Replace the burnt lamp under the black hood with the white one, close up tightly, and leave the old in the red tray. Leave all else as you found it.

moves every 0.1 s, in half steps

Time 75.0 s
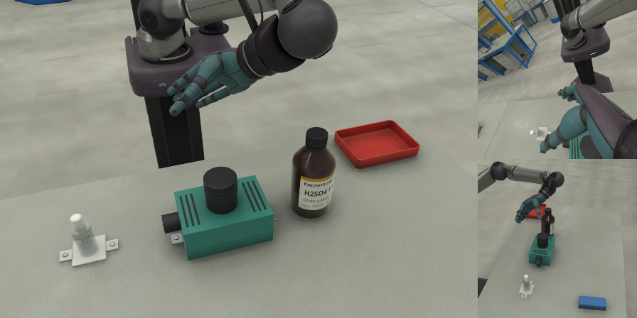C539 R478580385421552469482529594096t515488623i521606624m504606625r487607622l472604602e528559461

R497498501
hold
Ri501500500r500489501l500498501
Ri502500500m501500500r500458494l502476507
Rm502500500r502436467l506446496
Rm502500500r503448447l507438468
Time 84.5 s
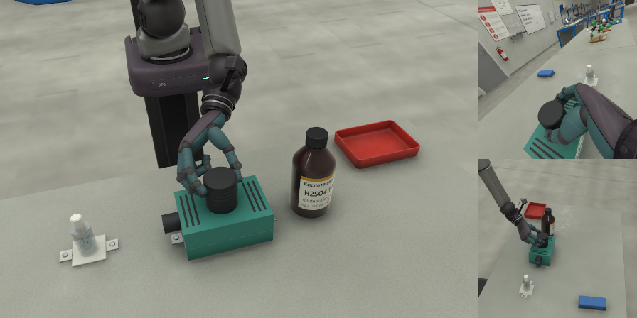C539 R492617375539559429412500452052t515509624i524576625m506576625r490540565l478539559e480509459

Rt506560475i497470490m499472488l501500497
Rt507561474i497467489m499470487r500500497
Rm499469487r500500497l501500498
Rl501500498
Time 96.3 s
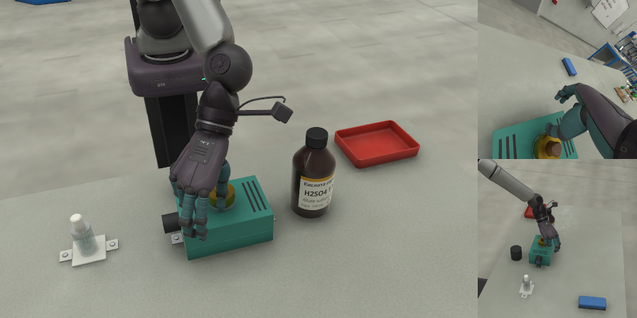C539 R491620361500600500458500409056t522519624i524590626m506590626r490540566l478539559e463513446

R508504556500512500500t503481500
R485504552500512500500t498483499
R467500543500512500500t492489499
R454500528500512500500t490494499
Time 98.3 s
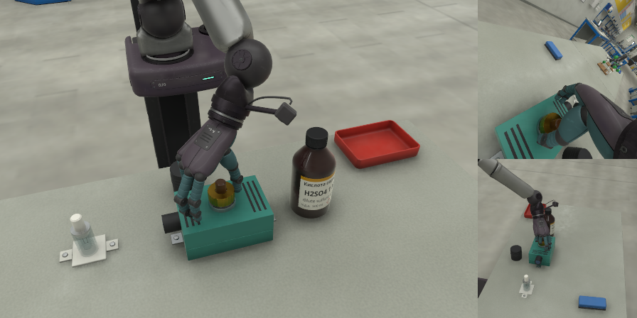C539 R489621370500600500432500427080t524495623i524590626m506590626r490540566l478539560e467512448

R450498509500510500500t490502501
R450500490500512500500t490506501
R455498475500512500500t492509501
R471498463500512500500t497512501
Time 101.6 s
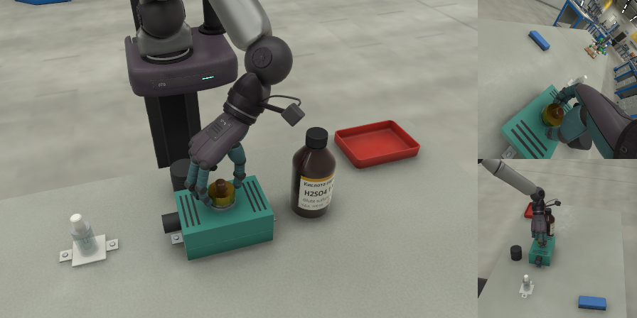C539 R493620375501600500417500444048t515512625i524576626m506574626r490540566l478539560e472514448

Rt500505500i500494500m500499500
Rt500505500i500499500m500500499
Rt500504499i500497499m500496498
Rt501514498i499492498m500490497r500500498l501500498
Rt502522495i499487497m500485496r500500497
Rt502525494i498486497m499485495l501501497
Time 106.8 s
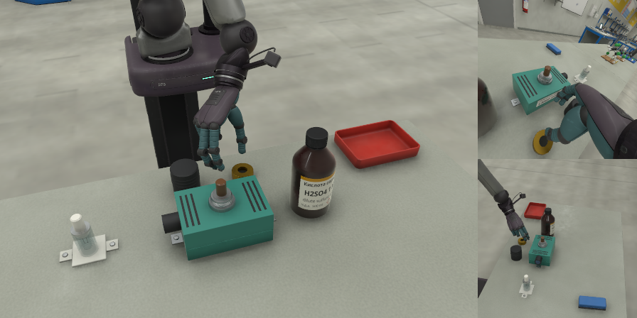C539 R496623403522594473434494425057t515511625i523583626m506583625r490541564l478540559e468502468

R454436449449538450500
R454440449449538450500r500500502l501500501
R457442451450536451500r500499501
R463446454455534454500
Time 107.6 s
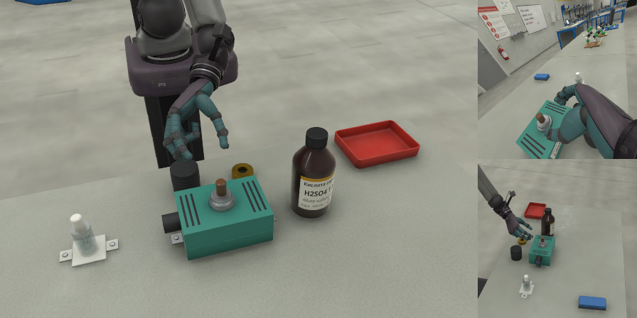C539 R486608389539561431413499451057t515511625i523583626m506583625r490540566l479540560e465501470

hold
hold
hold
hold
R502506492t500505500i500496500m500495500
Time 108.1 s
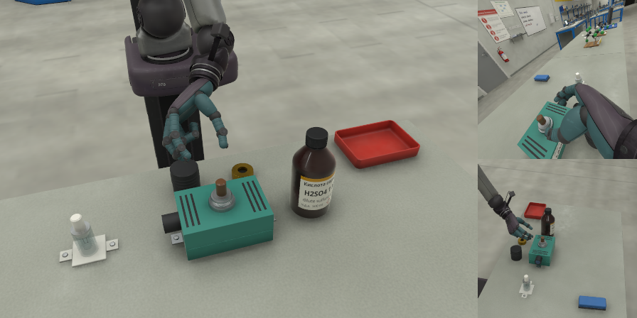C539 R486607388539559429412500452057t515511625i523583626m506583625r490540566l479540560e465501470

R509516482
R515524472i500496500m500495500
R517528468t500504500i500495500m500495500
R517528468t500504500i500495500m500495500
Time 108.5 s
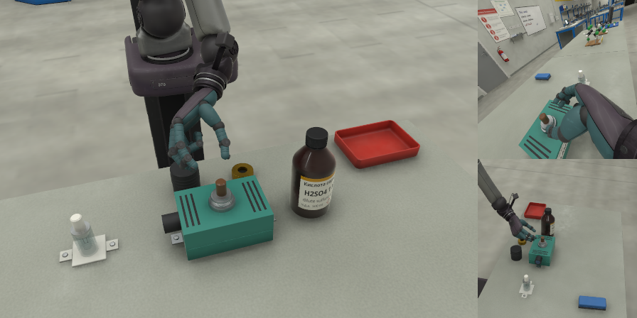C539 R488611384539559429412500452045t515516625i523577626m506577625r490540566l479540560e467503464

R517526468t500504500i500494500m500495500
R515526467t500504500i500494500m500495500
R514524469t500504500i500494500m500495500
R514522473t500504500i500494500m500495500
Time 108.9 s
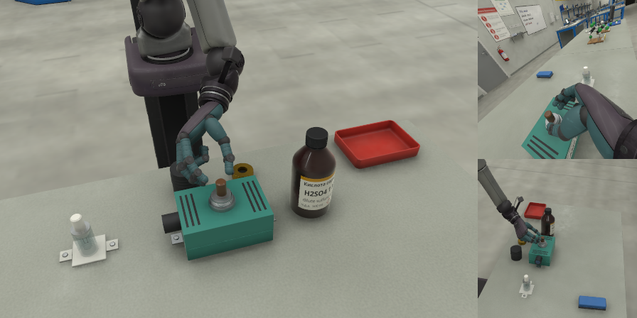C539 R491614379539559429412500452035t515520625i523571626m506571625r490540566l479540560e471507458

R511518478t500505500i500494500m500495500
R508514484t500505500i500494500m500495500
R505508489t500505500i500494500m500495500
R501504494t500505500i500494500m500495500
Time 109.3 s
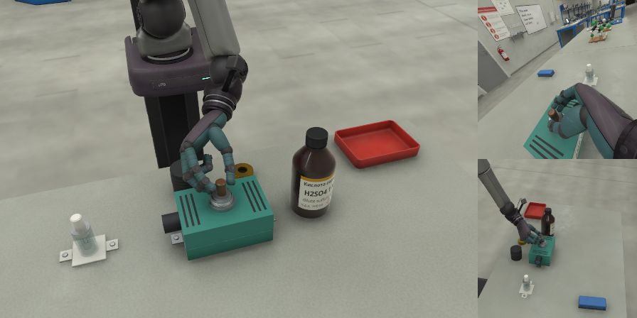C539 R493617376539559429412500452022t516527625i523563626m506564625r490540566l479540560e472510454

Rt499505500i500494500m500495500
Rt499505500i500493500m500495500
Rt500505500i500498499m500495500
R499500502t500501500m500495500
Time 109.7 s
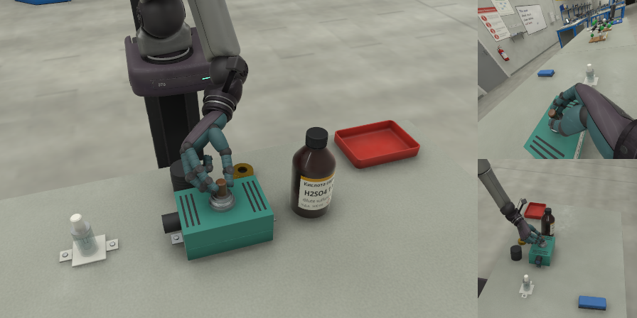C539 R493617376539558429412500452015t515530625i524560626m506559626r490540566l479540560e473510454

Rt500505498i499494498m500499499
Rt501511497i499490498m500497498r500501498l500500499
Rt501518495i498488497m499494497r500500497l500500497
Rt501520494i498488496m499492497
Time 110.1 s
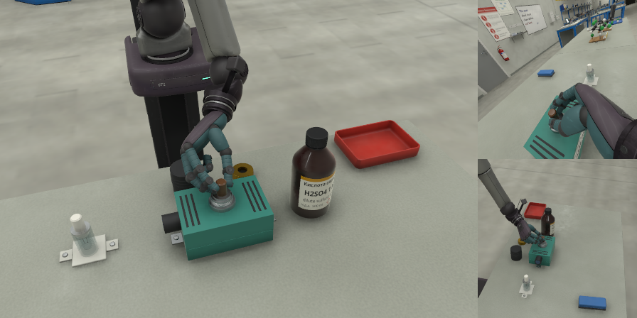C539 R493617376539559429412500452013t515531625i524559626m507559625r490540564l479540558e473510454

Ri497488496r500500497
Rr500500497l501501498
Rl501501498
Ri498487495r500500497l501501498
Rl500500498
R499498502r499500497l500500498
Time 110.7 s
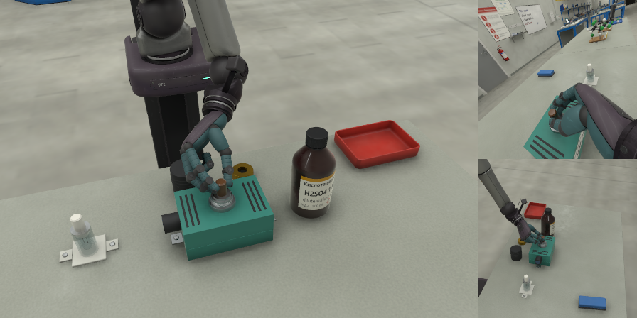C539 R493617376539558429412500452012t515531625i524558626m506558625r491540560l479541555e473510454

R499486502
R499470502t502519494i497488496r500501498l500500498
R499442502
R499420502
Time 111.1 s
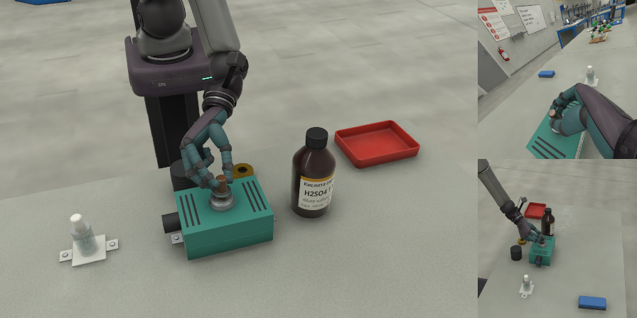C539 R493614376539559429412500452012t514531625i524558626m506558625r490541557l479541552e471508457

R502398504501498503500m500492496r499501499l500501499
R511386509501494505500t503514496i498491497m500495497
R537384525503486518500r499501499
R564388541506476529500r500502499
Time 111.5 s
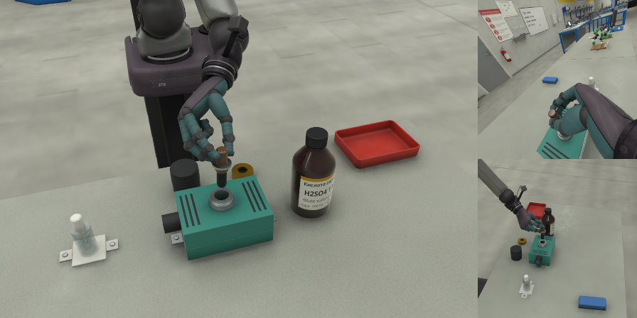C539 R495598377539560430414498450012t514531625i524558626m506559625r490542556l478542551e465501471

R592396556506468541500
R608404566506462548500
R617414574507458554500
R624424578508456556500t503516495i498489496
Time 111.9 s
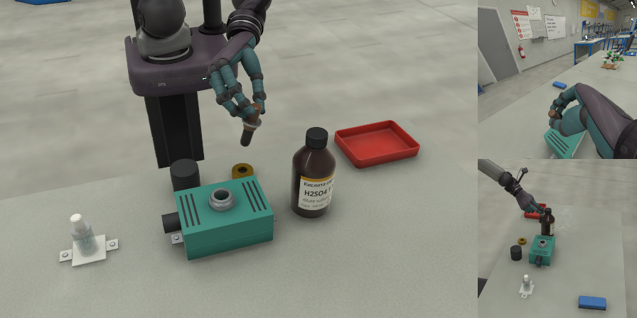C539 R510583386535571439427481435012t514531625i524558626m506559625r490543556l478542551e461497483

R627438580510454560500t504517495m500493498
R633452581510454560500t504519494i497488496m499493497
R635466582509452562500
R637480583509452562500
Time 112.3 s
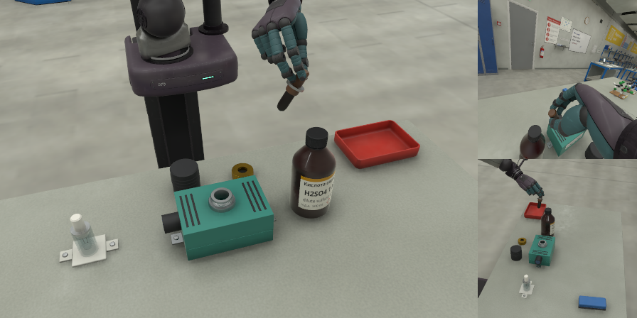C539 R527576397526582449449466421012t515531625i524558626m506558625r490543556l478542551e462497484

R637496586509452562500t503517495i498489496m500495498
R637512586509452562500t503515495m500496498
R634534584510452560500t503514496i498490496
R627556580510454557500m500497499
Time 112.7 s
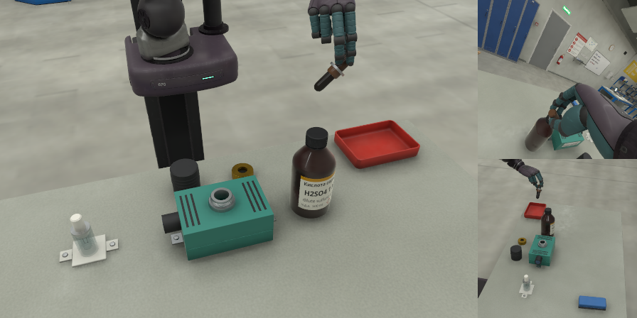C539 R548575410508590458484459410012t515531625i524558626m506558625r490543556l478542551e472500478

R615580573508458552500
R607598567507462546500
R595614560507466542500
R588624556507470539500
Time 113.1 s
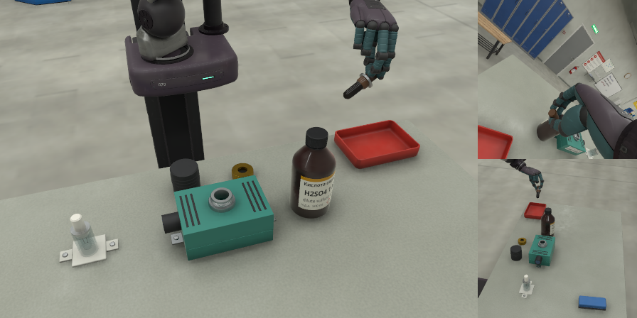C539 R568590423489592462518465408012t515531625i524558626m506558625r490543556l478542551e488508471

R581632552506472536500
R577634550505472534500
R571628548505474531500
R565614544504476528500t502516495i498489496m500496498
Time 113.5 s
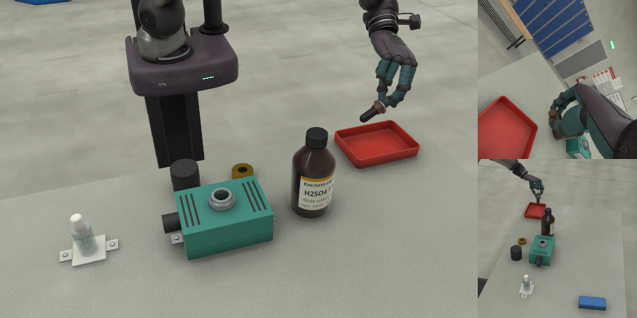C539 R580610430477590463538473412012t515531625i524558626m506558625r490543556l478542551e505521467

R549590535503482523500t502518495i498488496m500495498
R535564526502486515500t502516495i498489496m500496498
R520538517t503518495i497488496m500495498
R511520509501494505500t503514496i497490497m500496499
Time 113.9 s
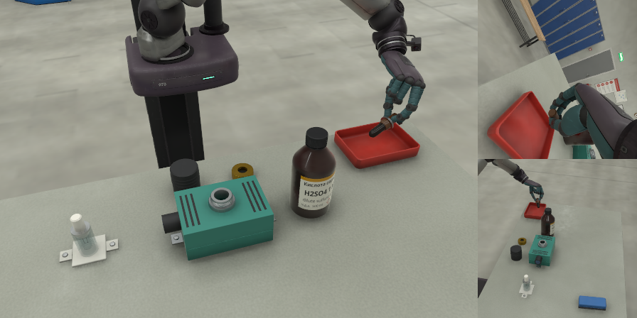C539 R587623435470588462548479415012t515531625i524558626m506558625r490543556l478542551e515530466

R504508505
Ri498489496
R499500502500500500500t502514496
hold
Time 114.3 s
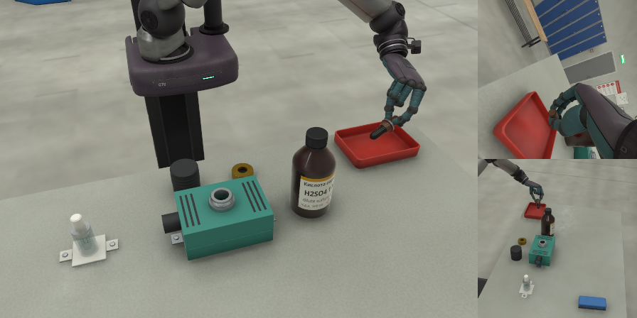C539 R588624435470587462549480415012t515531625i524558626m506558625r490543556l478542551e516531466

hold
R496510500
R493524500
R491542499
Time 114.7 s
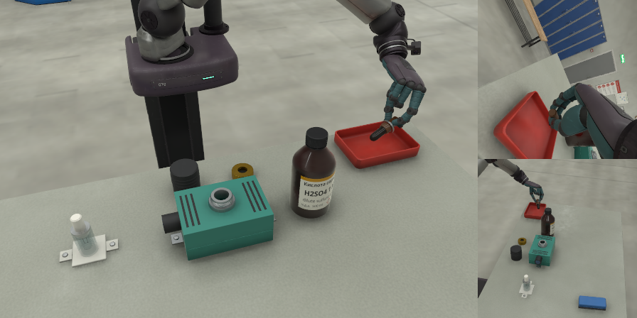C539 R587625435470587462549480415012t515531625i524558626m506558625r490543556l478542551e516532466

R491552499
R493556500
R495552501
R497540501
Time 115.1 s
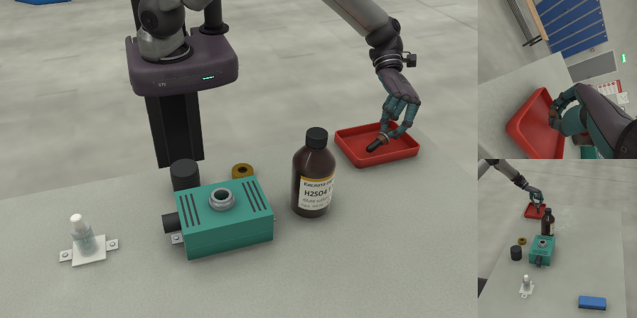C539 R587633435470587462549480415012t515531625i524558626m506558625r490543556l478542551e519536466

R497528501
R497516501
hold
hold
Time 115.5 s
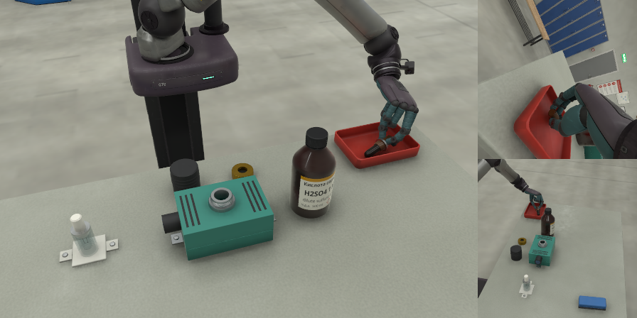C539 R587637435470587462549480415012t515531625i524558626m506558625r490543556l478542551e520538465

hold
hold
Rt502507498i499495498m500498499
R497498501500498500500t501500500i500499500m500499500
Rt500498500i500502500m500502500
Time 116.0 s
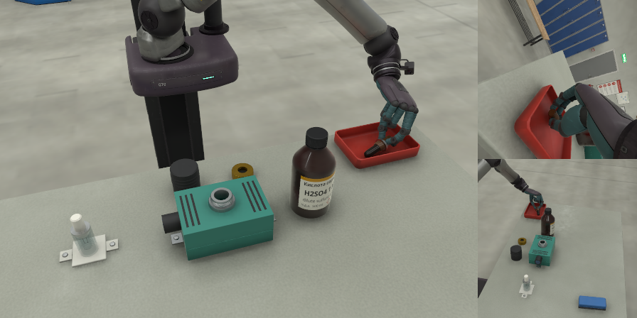C539 R587638435470587462549480415013t515530625i524558626m506558625r490543556l478542551e520538465

Rt500496500i500504500m500505500
R497498501t500491499i499513499m500512500r500499502l500499501
R497492501t500486499i499518499m500519500r500496503l500499503
R497478501t500492500i499513499m500513500r500498506l500499503
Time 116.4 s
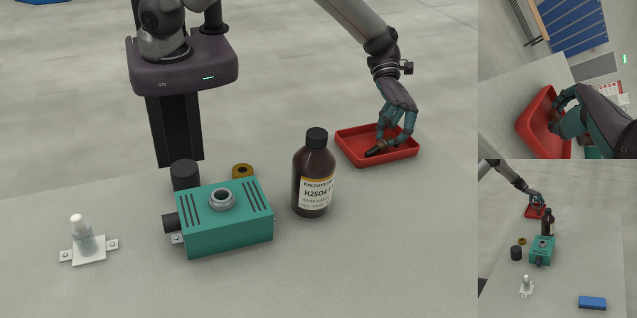C539 R587638435470587461550480416027t515524624i524567626m506566625r490542557l478541552e520538465

R497462501501502498500r500499504l501498506
R495440501499504497500i501500500r500500503l500500503
R486422496498506496500i500499500r500501504l500500503
R461408488495512490500i500499500l500500502
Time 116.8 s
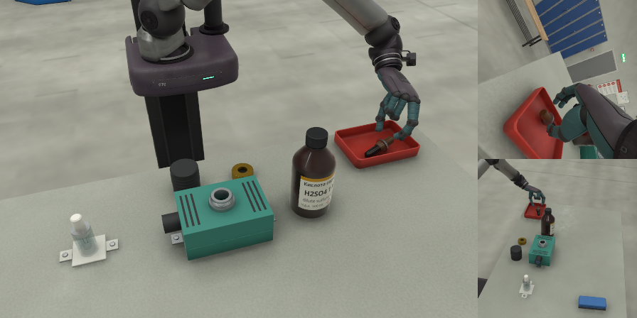C539 R586630435470588462548479415043t515518625i524576625m506576625r490540562l478540557e517534466

R433402475493518481500e434422512
R401402466490526475500r500500502
R382402456488532469500l501500501
R369404453486536466500r500499501
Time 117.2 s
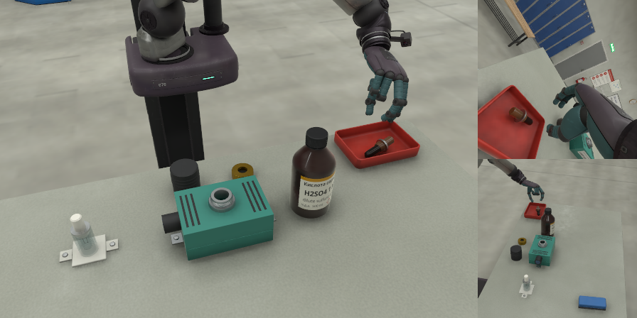C539 R574616430476589461536470411043t514518625i524575625m506576625r490541565l478539559e505521467

R366406451484536465500
R363412452484538465500
R361418451484538465500
R356426447485540463500
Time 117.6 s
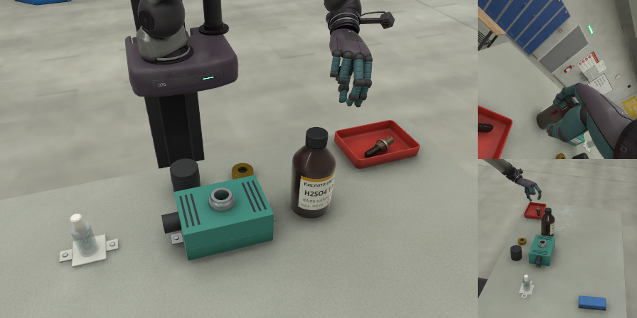C539 R557603423485589458514460410043t514518625i524575625m506576625r490540566l479539559e489508471

R353436445483542462500
R347450444483542459500
R344464445483544459500
R342476444483544459500
